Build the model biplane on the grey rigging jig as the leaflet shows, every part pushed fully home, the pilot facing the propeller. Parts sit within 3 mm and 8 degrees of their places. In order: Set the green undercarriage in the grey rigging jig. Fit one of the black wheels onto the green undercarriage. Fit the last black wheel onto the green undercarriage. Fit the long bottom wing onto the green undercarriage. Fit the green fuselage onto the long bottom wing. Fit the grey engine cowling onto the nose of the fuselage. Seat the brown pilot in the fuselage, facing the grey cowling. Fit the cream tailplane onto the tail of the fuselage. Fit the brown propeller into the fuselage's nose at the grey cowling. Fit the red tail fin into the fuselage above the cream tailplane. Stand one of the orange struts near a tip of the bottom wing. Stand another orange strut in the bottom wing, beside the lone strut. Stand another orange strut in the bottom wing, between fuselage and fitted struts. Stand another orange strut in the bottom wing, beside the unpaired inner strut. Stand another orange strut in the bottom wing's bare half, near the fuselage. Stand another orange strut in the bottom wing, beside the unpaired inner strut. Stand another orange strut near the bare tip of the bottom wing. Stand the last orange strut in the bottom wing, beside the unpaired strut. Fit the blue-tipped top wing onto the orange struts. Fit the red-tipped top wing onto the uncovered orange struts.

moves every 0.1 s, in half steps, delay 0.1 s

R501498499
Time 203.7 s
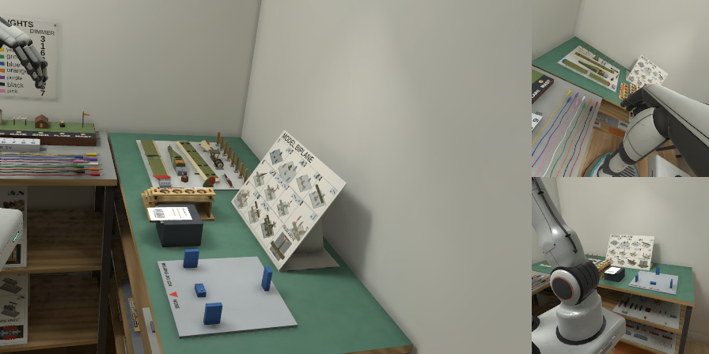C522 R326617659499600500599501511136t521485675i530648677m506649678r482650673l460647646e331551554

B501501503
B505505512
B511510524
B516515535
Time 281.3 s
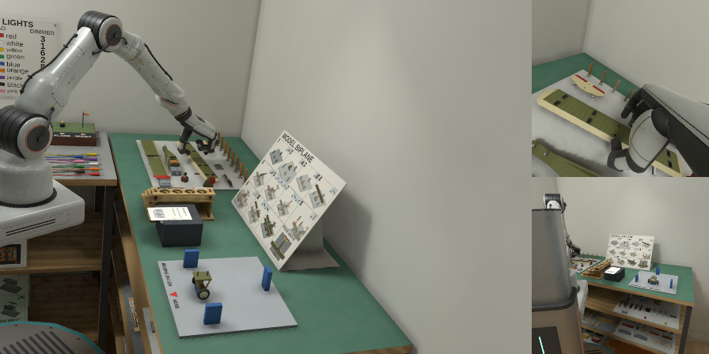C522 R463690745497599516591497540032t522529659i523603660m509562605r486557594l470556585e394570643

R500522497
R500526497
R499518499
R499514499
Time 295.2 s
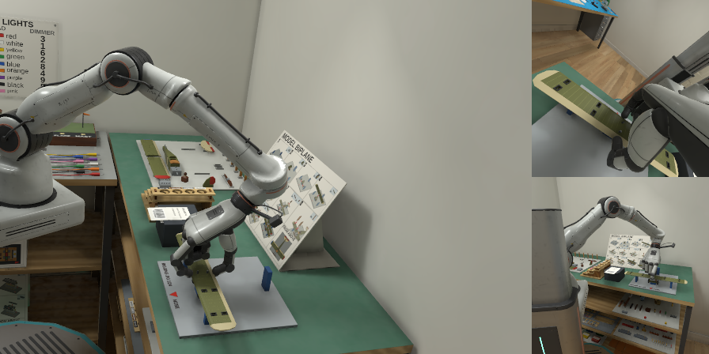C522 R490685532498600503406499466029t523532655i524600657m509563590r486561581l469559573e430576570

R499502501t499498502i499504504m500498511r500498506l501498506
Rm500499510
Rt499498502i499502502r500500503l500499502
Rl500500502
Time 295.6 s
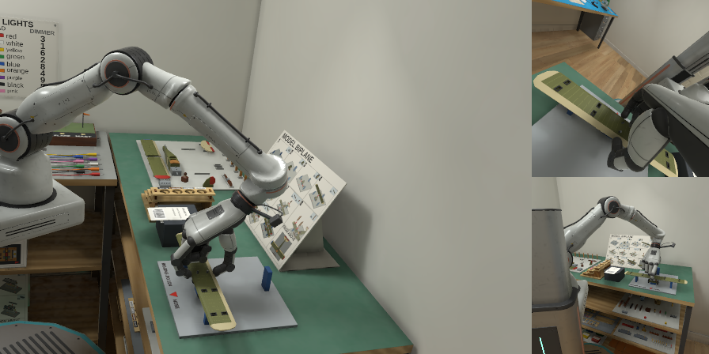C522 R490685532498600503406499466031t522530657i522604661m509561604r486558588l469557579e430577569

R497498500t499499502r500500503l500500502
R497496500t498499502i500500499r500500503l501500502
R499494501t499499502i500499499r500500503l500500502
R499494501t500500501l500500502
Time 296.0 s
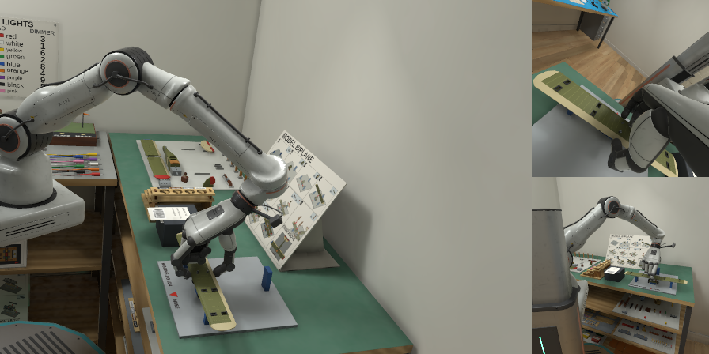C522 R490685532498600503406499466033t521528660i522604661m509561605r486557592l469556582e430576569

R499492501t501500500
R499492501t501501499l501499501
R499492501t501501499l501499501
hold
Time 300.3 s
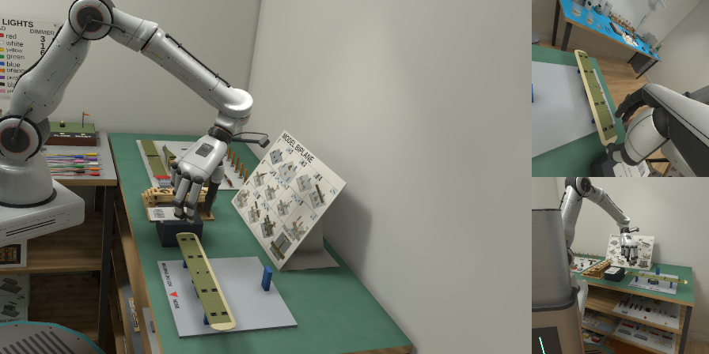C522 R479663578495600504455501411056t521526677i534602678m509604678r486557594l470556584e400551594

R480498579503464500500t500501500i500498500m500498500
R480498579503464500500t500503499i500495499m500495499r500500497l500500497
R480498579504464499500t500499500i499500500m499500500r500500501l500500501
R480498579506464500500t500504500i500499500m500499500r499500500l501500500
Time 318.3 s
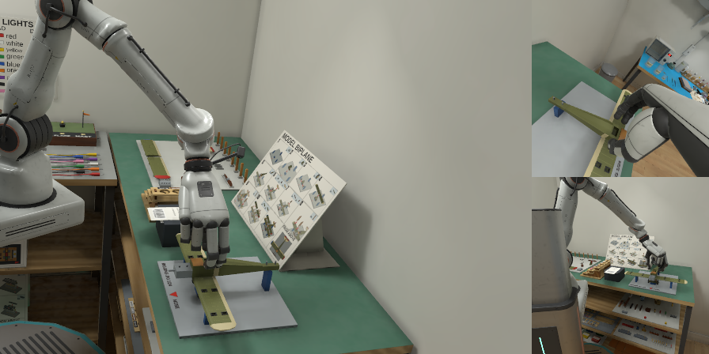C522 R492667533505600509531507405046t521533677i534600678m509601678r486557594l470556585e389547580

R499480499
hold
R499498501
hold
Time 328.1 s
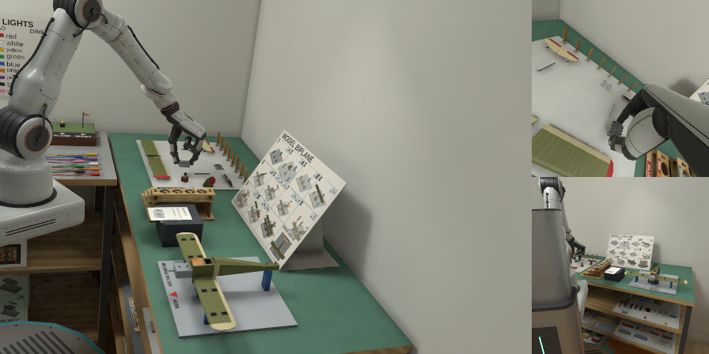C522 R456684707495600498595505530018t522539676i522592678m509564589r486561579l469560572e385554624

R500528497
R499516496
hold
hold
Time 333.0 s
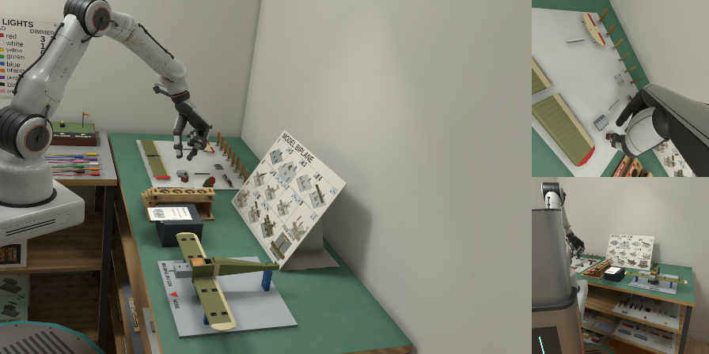C522 R456676704491590457578533553005t522547675i523585677m509562604r486557592l470556583e390559632

R503500494482474516500m500500502
R503500494484474518500
R503502494486472520500t500499500
R503500494489472520500
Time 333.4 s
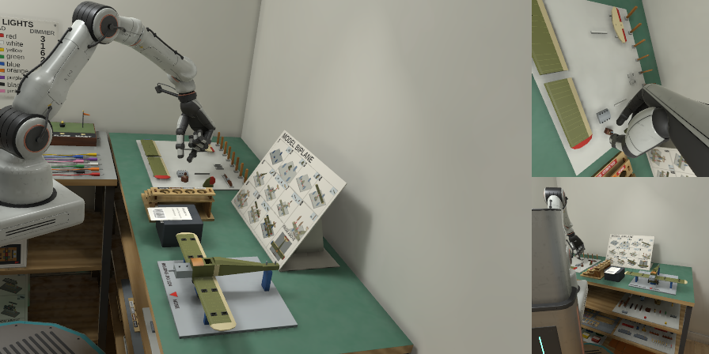C522 R456676703490582444560550563011t521544676i522589678m509562606r486557594l469556585e394564636

R501500493493472521500
R501500493493474521500i500501500m499500500
R501500493496472521500
R501500493499472521500
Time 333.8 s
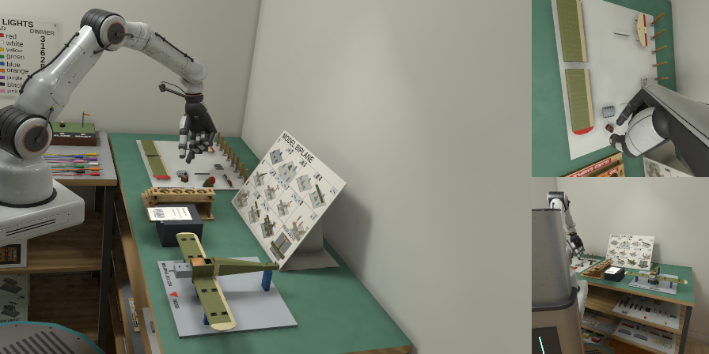C522 R457676702491578438537561570011t521543676i522589678m508562606r486557594l469556585e399568638

R501498490499470521500i500501500
R501498490500470520500
R500498492504472518500i501501500
R500498492507472518500m499500500
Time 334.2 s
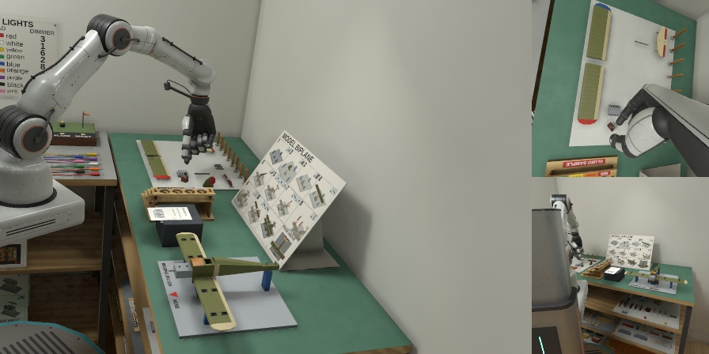C522 R457676700494577436510564576011t521543676i523589678m508562606r486557594l469556585e403571638

R501498490508472520500
R501498490510470518500
R500496489514472517500m499499500
R500496489514472517500
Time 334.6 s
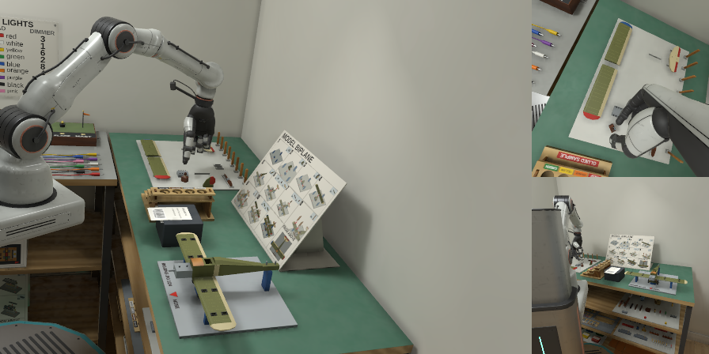C522 R457676699498581442484557580011t521543676i524589678m507562606r486557594l469556585e405571636

R500496489516472516500i501501500m499500499
R500498489517472514500m499500499
R500496489518472513500m499500499
R500496489520474511500i501501500
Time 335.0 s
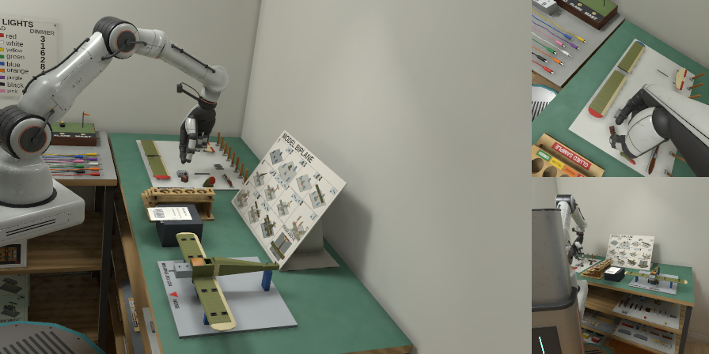C522 R458676698501588453460544581011t521543676i525589678m506562606r486557594l469556585e407570633

R500498486521474510500m499500500
R500498486521474510500
R501498487521474507500i500500501m499499500
R500496489524476504500
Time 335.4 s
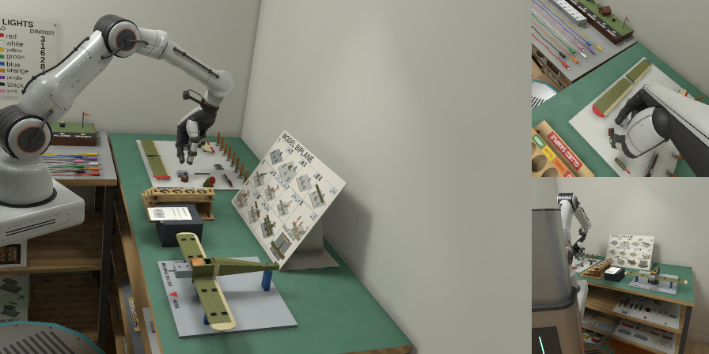C522 R458676696504595469441527576011t521543676i526589678m505562606r486557594l469556585e409568629

R499496487527478504500i501500500m499500500
R500498486527478504500m499500500
R500498486527476504500m499500500
R500500486527476504500m499500500
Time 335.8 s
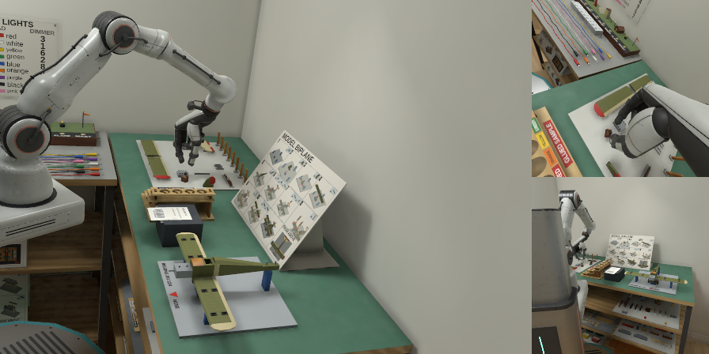C522 R458676695505599490428511568011t521543676i527589678m504562606r486557594l469556585e409565624

R500498486527476504500m499500500
R501502487527478504500i500501500m499500500
R501508487524478504500i501501500m498500500
R501520490518484504500
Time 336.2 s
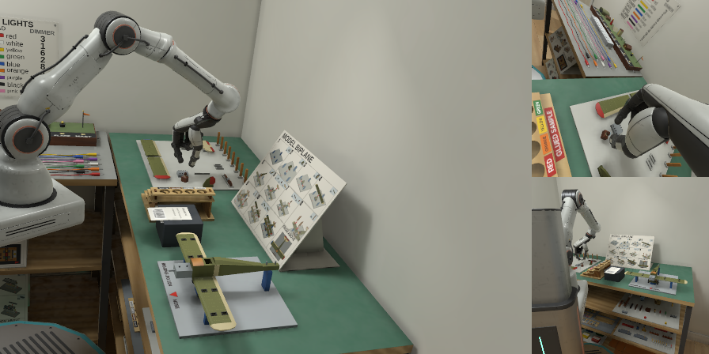C522 R459677694503599511417496555011t521543676i528588678m503562606r486557594l469556585e412566621

R500534494510492501500
R499532496503496500500i500501500m499500499
R499514499i501501500m498500499
R499500499
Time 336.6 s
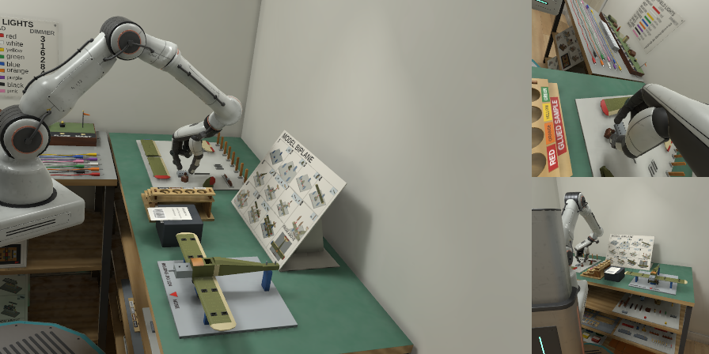C522 R459682693501599516414493551011t521543676i530588678m502562606r486557594l469556585e415568621

Rm498500500
hold
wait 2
R499498501
Rr500499500
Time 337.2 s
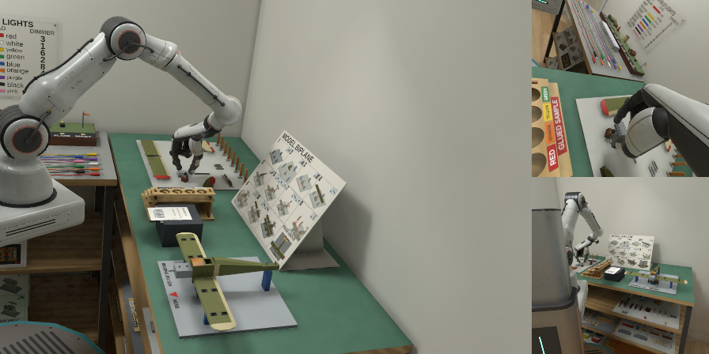C522 R458682694501599516414493551011t521543676i531589678m501562606r486558594l469556585e414568621

hold
Rr499500500
hold
hold
Rl501500500
Rm499500500
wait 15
Rr499500500
hold
hold
R499508501500496503500
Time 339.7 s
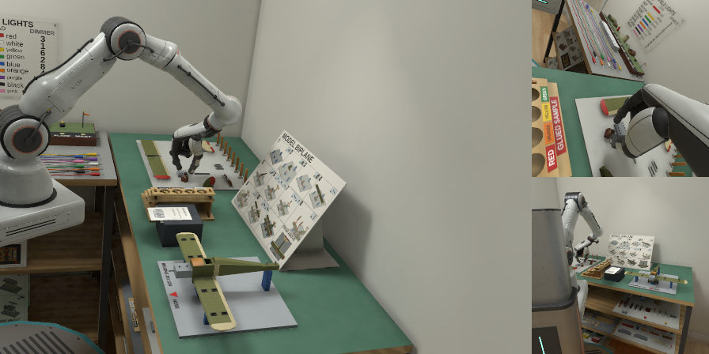C522 R458682694501599516414493551011t521543676i531589678m501562606r484557594l469556585e414568622

R500518503500492503500
R500530503499494501500
R500532500
R499528499
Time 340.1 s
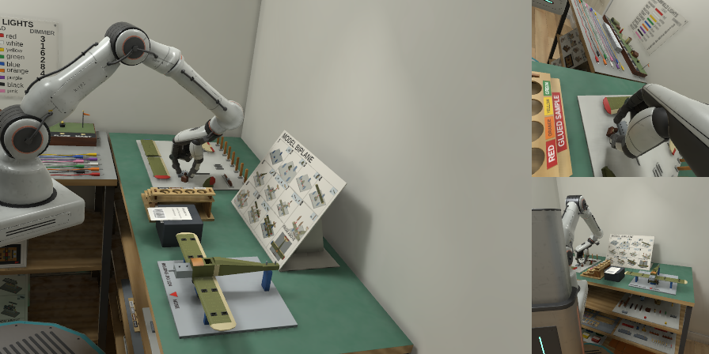C522 R458688694499599515413492548011t521543676i531589678m501562606r484557594l469556585e418572624

R499520499
hold
hold
R500498497
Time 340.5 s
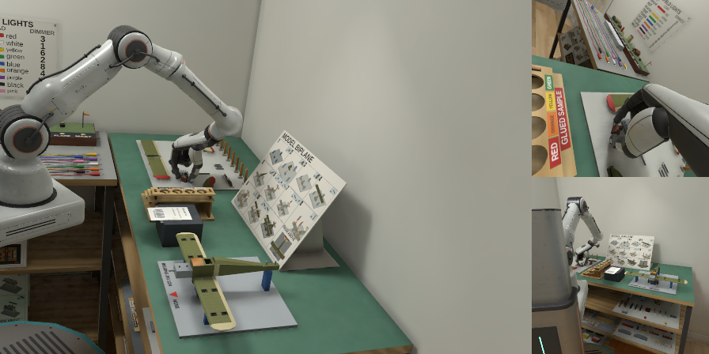C522 R458691694499599515413492548011t521543676i531589678m501562606r484557594l469556585e418574625

Rt500502500i498505500
R499498499t500504500i499503500
Rt500504500i499503500r501500500
Rt500504500i499502500
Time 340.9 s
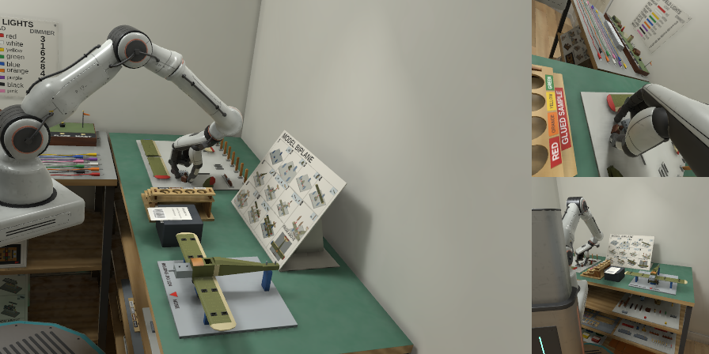C522 R458691694499599515413492548009t521547676i531592678m501562605r484557594l469556585e418573625

Rt500504500
Ri499503500
Rt500503500i499507500r499500500
Rt500503500i499507500
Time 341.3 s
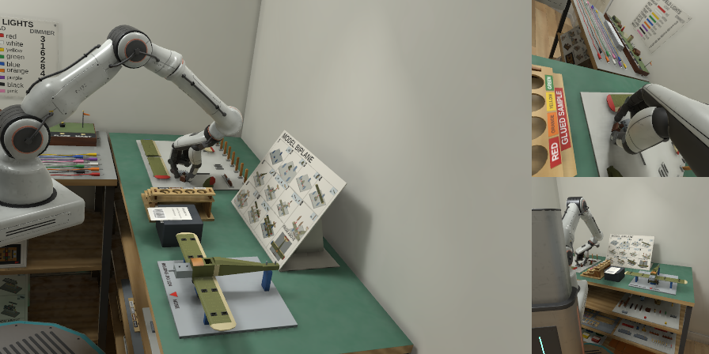C522 R458691694499599515413492548007t522551676i531597678m501562606r485558594l469556585e418573625

Rt500503500i499507500
Rt500503500i499506500
Rt500503500i499506500
Ri499505500
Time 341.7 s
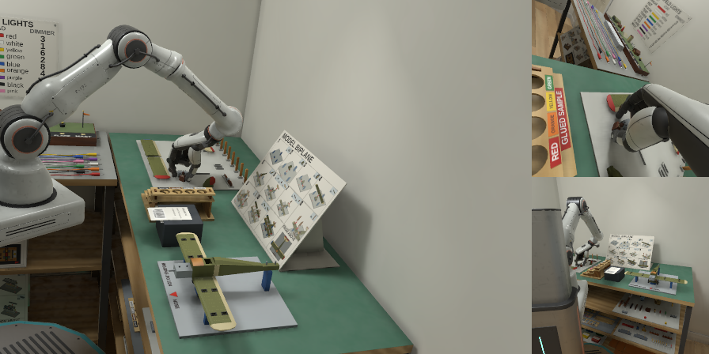C522 R458691694499599515413492548008t522555676i530607678m501562606r484557594l469556585e418573625

Rt500503500i499504500
Ri499504500
Rt499502500
Rt499502500i499503500
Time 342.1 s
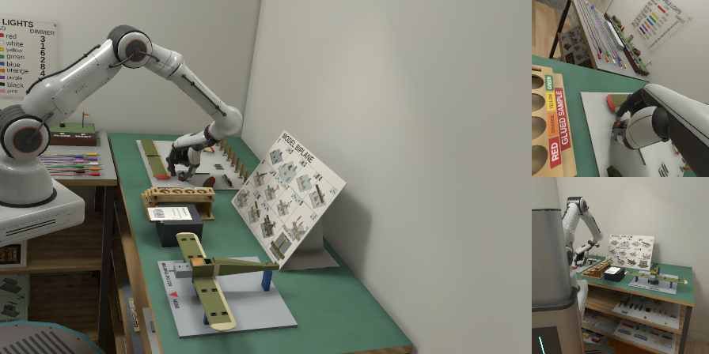C522 R458691694499599515413492548008t522557676i529612678m501562606r484557594l469556585e418573625

hold
Rt500501499i499497500m500500499r500500499l501500499
Rt500499500i499499500m500501500l501500500
Rt500501500i499497500m500501500
Rt500500501m500500501
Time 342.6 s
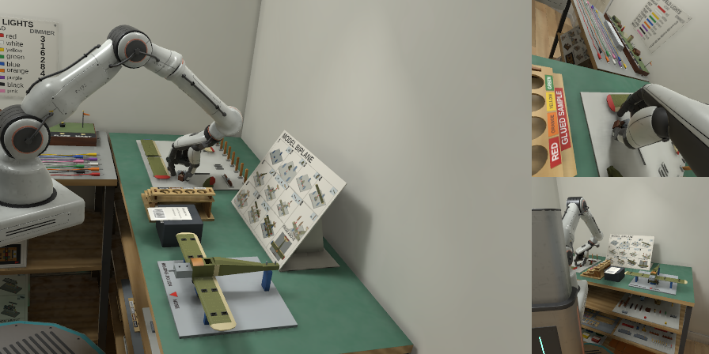C522 R458691694499599515413492548007t521559677i528612678m501562605r484557594l469556585e418573625

Rt500501500
hold
Ri499497500
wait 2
Ri499497500
hold
Ri498497500
Rt500497500
hold
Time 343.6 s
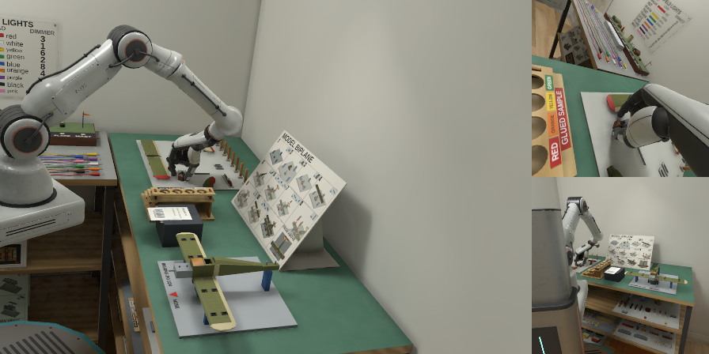C522 R458691694499599515413492548006t521559676i527611678m501561605r484557594l469556585e418573625

Rt500497500i499502500
Rt500504499i499496500m500501499l501500499
Rt501511497i500489499m501500496r500500496l501500496
Rt502515495i500484498m501499495
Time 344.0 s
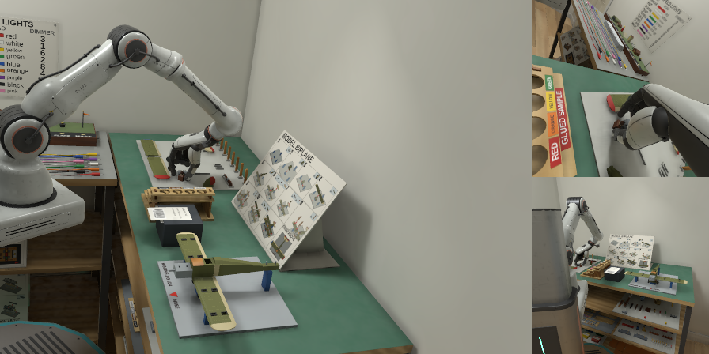C522 R458691694499599515413492548002t522562675i527608678m501561603r484557592l469556583e418573625

Rt500495501i499502500m500501503r500500502l501500501
Rt500492502i498502500m501501504
Rt500499500i498495500m502501501r500501500l501500500
Rt501510496i498486498m503500496r500500496l501501496
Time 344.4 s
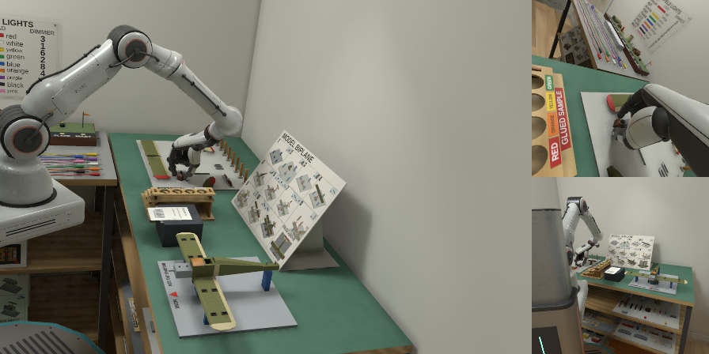C522 R458691694499599515413492548003t522559675i526607678m503561603r485557593l469556584e418573625

Rt499497501i497502500m503501502r501500501l501500501
Rt499492502i497503500m503501504
Rt500498500i499496500m502501502r500500501l501500501
Rt501508497i500486499m502500496r500500496l501500496
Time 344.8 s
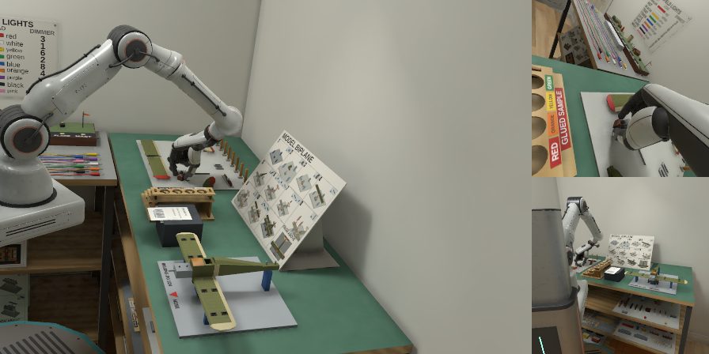C522 R458691694499599515413492548004t521558675i523606677m507561604r485557593l470556584e418573625

Rt502513496i501485498
Rt500492502i499503501m501501504r500500502l500499502
Rt500497501i499498500m500501504r500500503l500500503
Rt500504498i500492498m500501498r500501498l500501499
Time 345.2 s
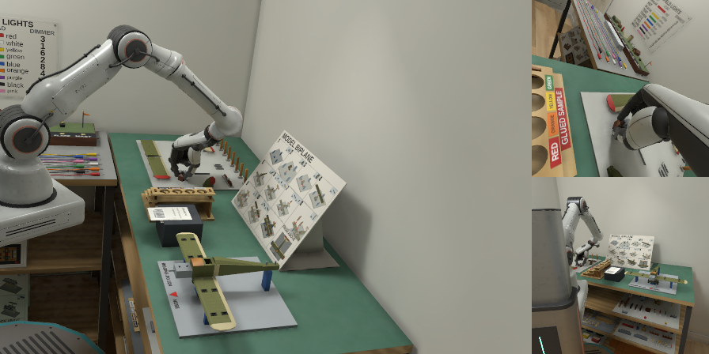C522 R458691694499599515413492548003t522557675i523601678m508561604r486557592l469555583e418573625

Rt501512496i501486497m500500495r500500496l501501496
Rt501511496m501500495r500500496
Rm501500496r500501496l501501497
Rm501500496r500501496l501501497
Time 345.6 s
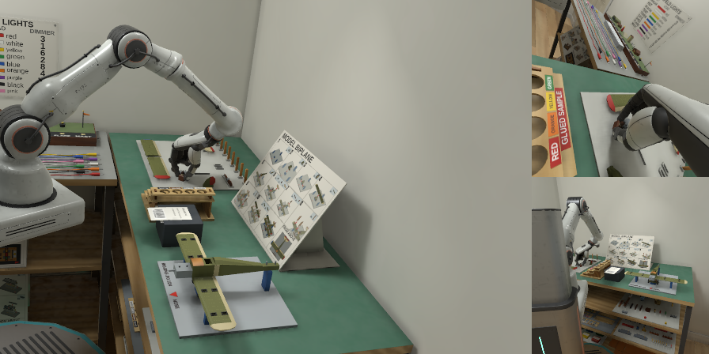C522 R458691694499599515413492548000t522560675i523597677m509562597r486557587l470557579e418573625

Rm500500496r500501496l501501497
Rm500500496r500501496l500501497
Rm500500496r500501496l500501497
hold
